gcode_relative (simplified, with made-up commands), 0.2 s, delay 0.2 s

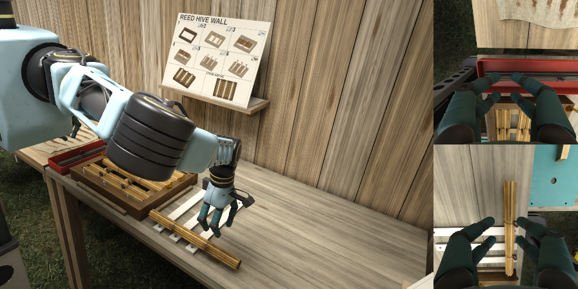R 282 -451 111, 0 0 -100, -100 -1 0, 34, tips 19 -25 131, 19 25 131, -19 25 131, -19 -25 131. L 295 298 125, 0 0 -100, 100 2 0, 16, tips 19 16 131, 19 -16 131, -19 -16 131, -19 16 131. Base. Camera -219 -768 633, 74 50 -44, 59 -81 7

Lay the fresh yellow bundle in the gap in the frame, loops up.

T1 G91 G1 X-8.8 Y-0.2 Z-17.7 A0.0 B0.0 C0.0 S44.2
T1 M100 (thumb) 0.0 -2.5 0.0
T1 M100 (index) 0.0 2.5 0.0
T1 M100 (middle) 0.0 2.5 0.0
T1 M100 (ring) 0.0 -2.6 0.0
T2 G91 G1 X0.0 Y0.0 Z0.0 A0.0 B0.0 C0.0 S16.5
